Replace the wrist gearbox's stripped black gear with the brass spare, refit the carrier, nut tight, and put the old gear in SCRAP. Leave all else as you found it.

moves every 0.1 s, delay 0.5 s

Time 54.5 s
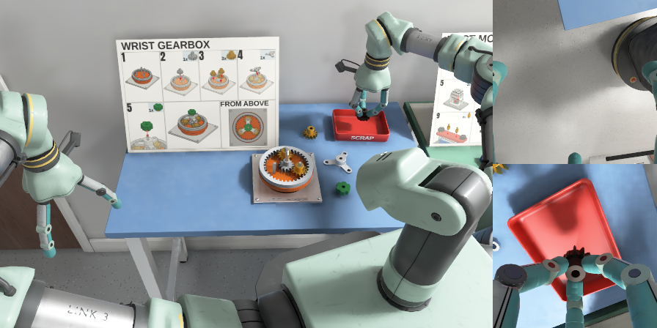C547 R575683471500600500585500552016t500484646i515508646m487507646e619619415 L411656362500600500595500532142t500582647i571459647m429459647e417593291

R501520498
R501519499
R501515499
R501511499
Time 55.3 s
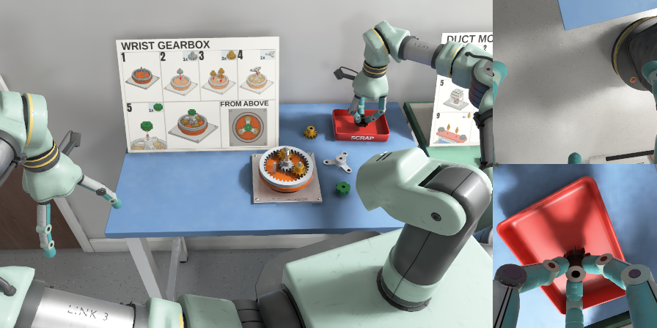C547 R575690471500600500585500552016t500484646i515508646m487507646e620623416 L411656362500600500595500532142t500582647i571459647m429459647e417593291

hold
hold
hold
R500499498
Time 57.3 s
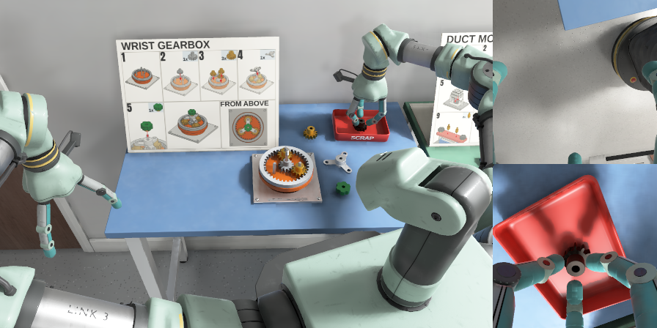C547 R575688471500600500586500551031t500476646i521512647m480511647e620622416 L411656362500600500595500532142t500582647i571459647m429459647e417593291

R447494488500527500500
R446498488500527500500
R448501488500527500500
R453508489500527501500
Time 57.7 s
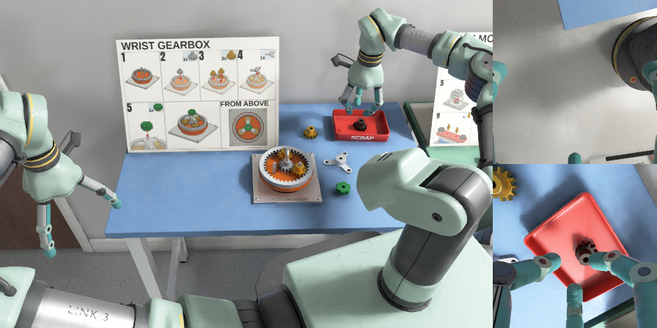C547 R567678469500600500595500531034t500475646i522512647m478512647e614616416 L411656362500600500595500532142t500582647i571459647m429459647e417593291

R461514490500526501500
R475516494501523501500
R486515496501519500500
R495510498500512500500
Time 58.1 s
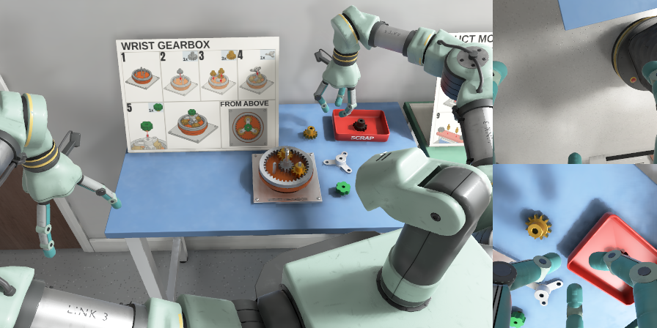C547 R550677466500600500600500501034t500475646i522512647m478512647e601616418 L411657362500600500595500532142t500582647i571459647m429459647e417593291

hold
hold
hold
hold
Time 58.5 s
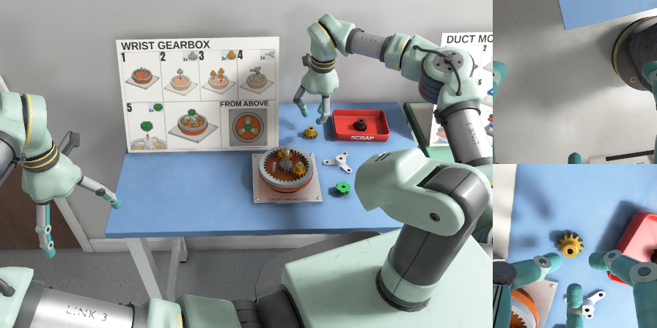C547 R539682465500600500597500476034t500475646i522512647m478512647e594620419 L411657362500600500595500532142t500582647i571459647m429459647e417593291

R501501499501505500500
R501503499501510500500
R501505499500517500500
R502506498500521500500
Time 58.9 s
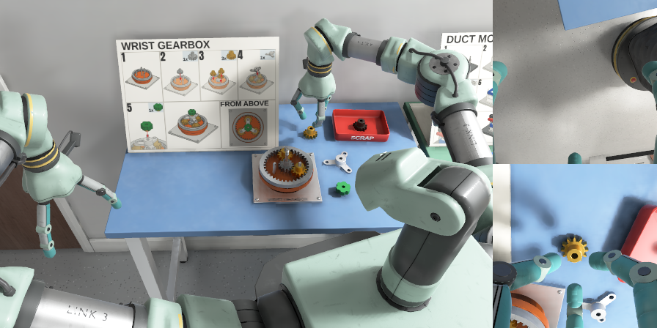C547 R539683464500600500596500470034t500475646i522512647m478512647e593621419 L411656362500600500595500532142t500582647i571459647m429459647e417593291

R501507498500525500500
R501507498500526500500
R501508499500526501500
R501508499500524501500
R502508499500518500500
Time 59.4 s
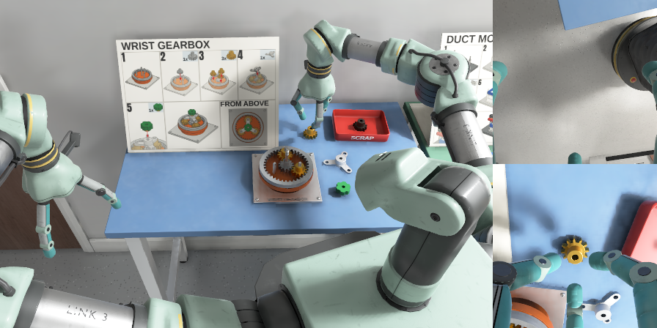C547 R539685464500600500592500460034t500475646i522512647m478512647e593622419 L411657362500600500595500532142t500582647i571459647m429459647e417593291

R502508499500512500500
R501507499
R501508499
R501508499
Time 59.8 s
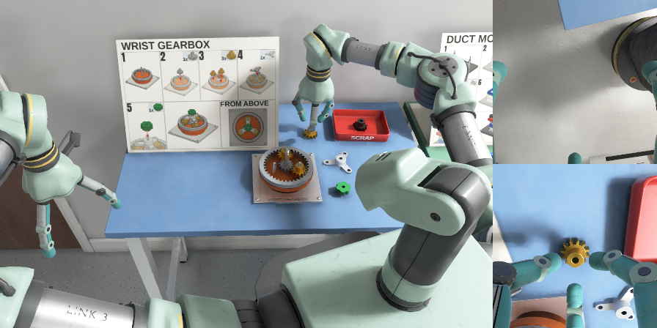C547 R538687464500600500577500436034t500475646i522512647m478512647e594624420 L411657362500600500595500532142t500582647i571459647m429459647e417593291

R501508499t500503501i496498500m504498500
R502507499t500504501i495497500m505498500
R502506499t500504500m505498500
Rt500506500i495497500m505497500
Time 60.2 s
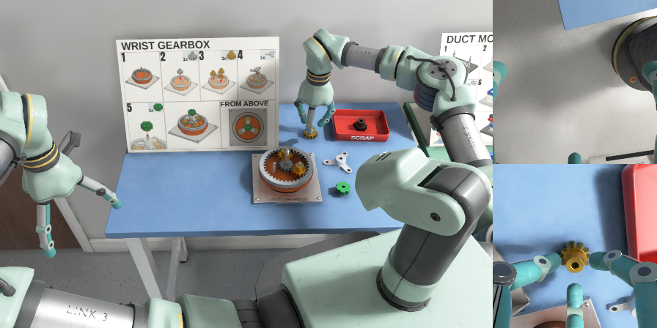C547 R539690464500600500568500427034t500475646i522512647m478512647e594625420 L411657362500600500595500532142t500582647i571459647m429459647e417593291

R501501499t500506500i495497500m505497500
Rt500505500i495497500m505497500
Rt500506500i495497500m505497500
Rt500503499i496498498m504498498
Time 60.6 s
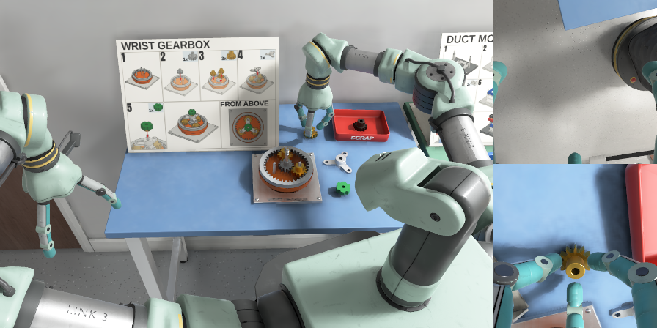C547 R539693464500600500568500426028t500478647i519511647m481511647e594627420 L411657362500600500595500532142t500582647i571459647m429459647e417593291

Rt500506497i492496495m508495495
Rt500509495i488493493m511493493
Rt500509495i488493493m511493493
R501498499
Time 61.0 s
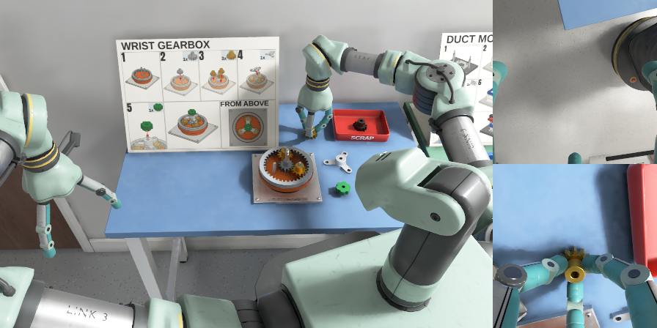C547 R539694464500600500568500426018t500483647i515508648m485509648e594627420 L411657362500600500595500532142t500582647i571459647m429459647e417593291

R501494499
R501489499
R502478499501497500500
R502468499501493500500
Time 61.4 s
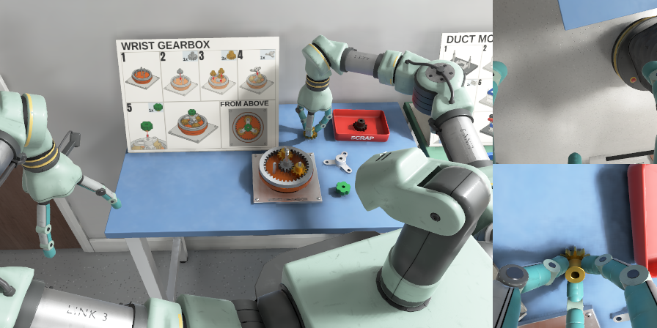C547 R539694464500600500568500426016t500484647i514508647m486508647e594627420 L411657362500600500595500532142t500582647i571459647m429459647e417593291

R501458497501486500500
R501454494500480500500
R499453488500475500500
R499455481500474500500
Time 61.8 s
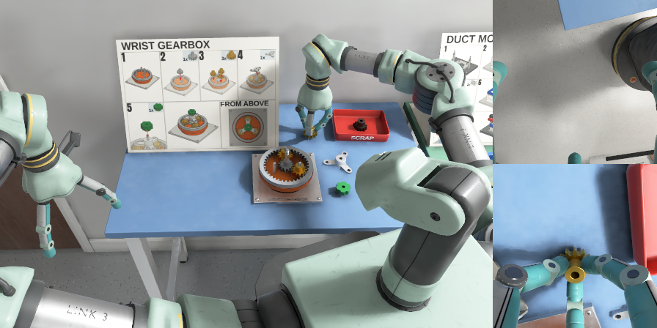C547 R538692464500600500568500427016t500484646i514508647m486508646e594626420 L411657362500600500595500532142t500582647i571459647m429459647e417593291

R497461471500473500500
R496468463500473500500
R494475457500473500500
R492481454500473500500
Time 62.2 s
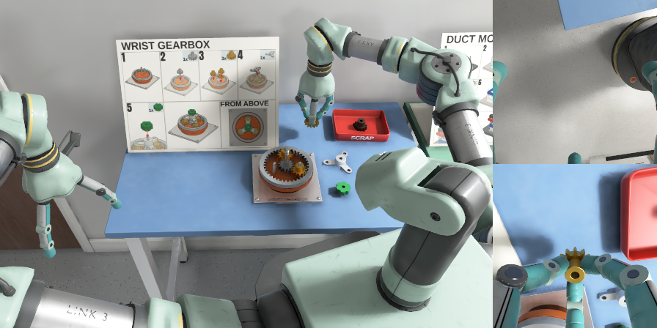C547 R538679463500600501580500440016t500484646i514508647m486508646e594618418 L411657362500600500595500532142t500582647i571459647m429459647e417593291

R489486453500473500500
R486488453500473500500m511495495
R482490455500473500500
R477491457500473500500
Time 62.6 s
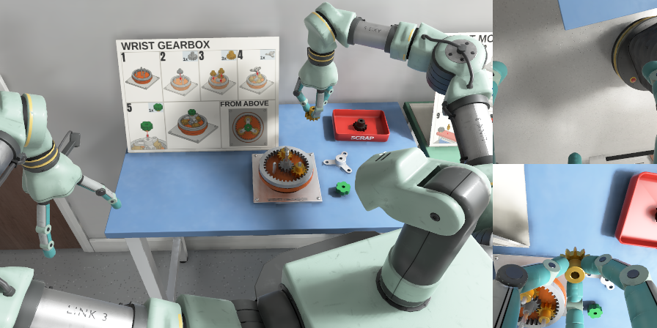C547 R536668453500600501594500466016t500484646i514508647m486508646e597610415 L411657362500600500595500532142t500582647i571459647m429459647e417593291

R473492459499473500500
R469494461499473500500
R467496463500473500500
R466498466500473500500
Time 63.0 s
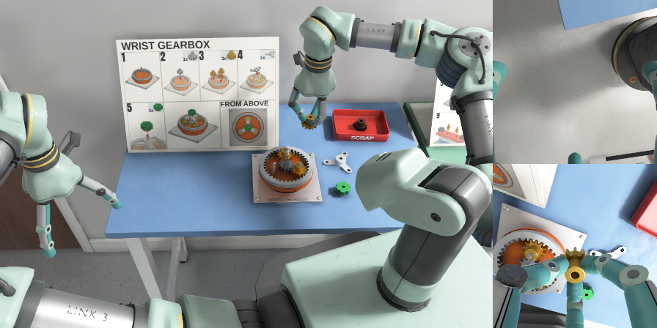C547 R532664439500600501600500495016t500484646i514508647m486508646e598605414 L411657362500600500595500532142t500582647i571459647m429459647e417593291

R469505470500474500500
R473513474500476500500
R482521482500482500500
R491524489500489500500
